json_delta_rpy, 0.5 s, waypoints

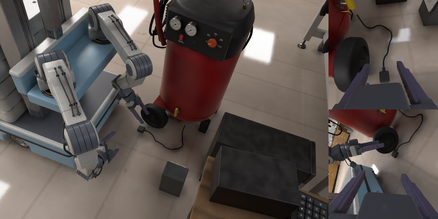R 496 -154 218, 3 90 -42, 36 -40 -84, 80. L 549 89 156, 58 -1 -81, -1 -100 0, 60. Camera 850 -788 1317, -14 64 -76, 94 34 11

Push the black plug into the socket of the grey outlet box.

{"right": {"position": {"x": 0.1, "y": -0.1, "z": -11.6}}, "left": {"position": {"x": -0.3, "y": -0.1, "z": -12.0}}}
